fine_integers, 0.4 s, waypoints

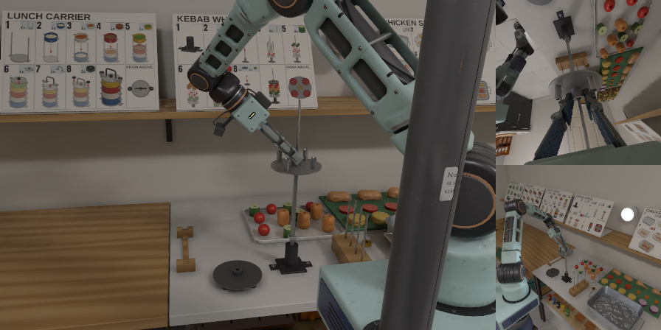R 491 91 314, -2 -72 -70, 100 -2 0, 25. Base. Camera -401 375 603, 93 -18 -32, -19 -98 1
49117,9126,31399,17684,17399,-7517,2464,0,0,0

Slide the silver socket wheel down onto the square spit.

49136,9151,17609,17690,17433,-7450,1327,5,26,1
